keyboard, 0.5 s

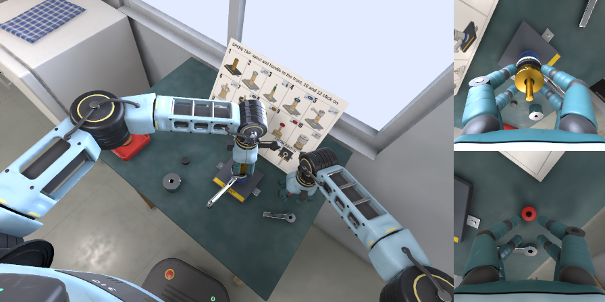R 244 721 253, 0 100 0, 99 0 -13, 25, tips 19 -21 131, 19 21 131, -19 21 131, -19 -20 131. L 75 643 317, 0 100 -1, -1 -1 -100, 35, tips 19 25 130, 19 -26 131, -19 -25 130, -19 25 131. Base. Camera 757, 4 87 49, 100 -5 0

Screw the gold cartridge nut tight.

L> r1 q60 j1 z2 thumb 0 1 0 index 0 -1 0 middle 0 -1 0 ring 0 2 0
